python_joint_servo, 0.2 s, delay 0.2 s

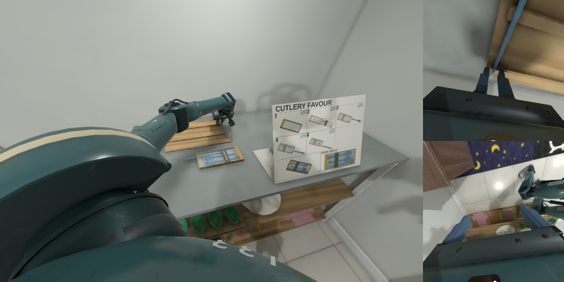R joints 12 135 -42 115 -41 53 104, 285 -481 166, 8 16 -98, -87 49 1, 107. L joints 72 42 -75 42 -130 66 -113, 637 540 32, 28 45 -85, -86 51 -1, 20. Torso joints 328. Base. Head 45 40. Camera 89 60 486, 54 54 -64, 71 -71 0
right.servo_j([0.217, 2.350, -0.728, 2.007, -0.721, 0.927, 1.809])
right.gripper.move(0.107)
left.servo_j([1.256, 0.732, -1.308, 0.735, -2.275, 1.157, -1.971])
left.gripper.move(0.020)
torso.move(0.328)
base.move(0.000, 0.000, 0.000)
head.move(0.786, 0.698)

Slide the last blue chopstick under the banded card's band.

right.servo_j([0.215, 2.351, -0.725, 2.006, -0.720, 0.928, 1.811])
left.servo_j([1.253, 0.729, -1.309, 0.729, -2.273, 1.151, -1.972])
left.gripper.move(0.000)
